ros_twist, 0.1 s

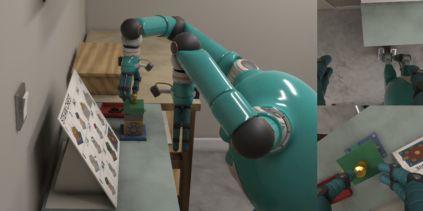R 488 -141 152, -1 -1 -100, 37 93 -1, 38, tips 0 -33 146, 12 21 146, -12 23 147. L 318 308 220, 0 0 -100, 0 -100 0, 126, tips 0 75 145, 12 -74 147, -12 -74 147. Camera 349 1575 792, 2 -93 -36, -100 -4 4

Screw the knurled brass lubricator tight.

right_twist: {linear: {x: -0.058, y: -0.031, z: 0.000}, angular: {x: 0.00, y: 0.00, z: 0.00}}
right_gripper: {position: 0.029}
right_thumb: {thumb_x: 0.000, thumb_y: 0.021, thumb_z: 0.003}
right_index: {index_x: 0.000, index_y: 0.000, index_z: 0.000}
right_middle: {middle_x: 0.000, middle_y: 0.000, middle_z: 0.000}
left_twist: {linear: {x: -0.009, y: 0.005, z: 0.000}, angular: {x: 0.00, y: 0.00, z: 0.00}}
left_gripper: {position: 0.126}
left_thumb: {thumb_x: 0.000, thumb_y: 0.000, thumb_z: 0.000}
left_index: {index_x: 0.000, index_y: 0.000, index_z: 0.000}
left_middle: {middle_x: 0.000, middle_y: 0.000, middle_z: 0.000}
